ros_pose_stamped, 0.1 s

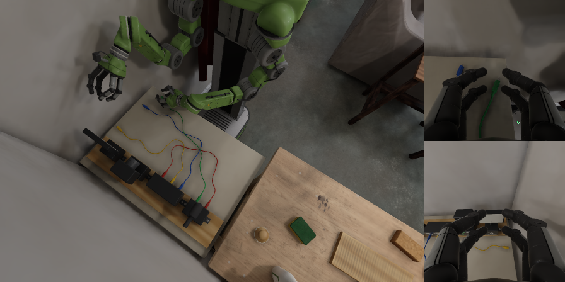R 607 -198 345, 86 0 -50, 0 -100 0, 27, tips 18 -21 146, 18 21 146, -18 21 147, -18 -21 147. L 362 -176 48, -1 -86 -51, -100 0 0, 26, tips 18 21 147, 18 -21 147, -18 -21 147, -18 21 147. Base. Camera 746 356 1007, -31 -17 -93, -56 83 4
right_pose: {position: {x: 0.6070, y: -0.1976, z: 0.3446}, orientation: {x: 0.867, y: -0.002, z: 0.498, w: 0.000}}
right_gripper: {position: 0.0267}
right_thumb: {thumb_x: 0.0184, thumb_y: -0.0212, thumb_z: 0.1465}
right_index: {index_x: 0.0184, index_y: 0.0215, index_z: 0.1465}
right_middle: {middle_x: -0.0184, middle_y: 0.0214, middle_z: 0.1470}
right_ring: {ring_x: -0.0184, ring_y: -0.0210, ring_z: 0.1466}
left_pose: {position: {x: 0.3617, y: -0.1761, z: 0.0479}, orientation: {x: 0.615, y: -0.615, z: 0.347, w: 0.351}}
left_gripper: {position: 0.0261}
left_thumb: {thumb_x: 0.0184, thumb_y: 0.0209, thumb_z: 0.1469}
left_index: {index_x: 0.0184, index_y: -0.0212, index_z: 0.1469}
left_middle: {middle_x: -0.0184, middle_y: -0.0213, middle_z: 0.1469}
left_ring: {ring_x: -0.0184, ring_y: 0.0213, ring_z: 0.1472}
base: {forward: 0.0000, left: 0.0000, turn_left: 0.000}

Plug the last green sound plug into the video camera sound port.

right_pose: {position: {x: 0.6070, y: -0.1974, z: 0.3446}, orientation: {x: 0.867, y: -0.002, z: 0.498, w: 0.000}}
right_gripper: {position: 0.0262}
right_middle: {middle_x: -0.0184, middle_y: 0.0216, middle_z: 0.1469}
right_ring: {ring_x: -0.0184, ring_y: -0.0216, ring_z: 0.1466}
left_pose: {position: {x: 0.3619, y: -0.1766, z: 0.0478}, orientation: {x: 0.613, y: -0.616, z: 0.346, w: 0.352}}
left_gripper: {position: 0.0254}
left_thumb: {thumb_x: 0.0184, thumb_y: 0.0199, thumb_z: 0.1463}
left_index: {index_x: 0.0184, index_y: -0.0202, index_z: 0.1464}
left_middle: {middle_x: -0.0184, middle_y: -0.0202, middle_z: 0.1465}
left_ring: {ring_x: -0.0184, ring_y: 0.0198, ring_z: 0.1468}
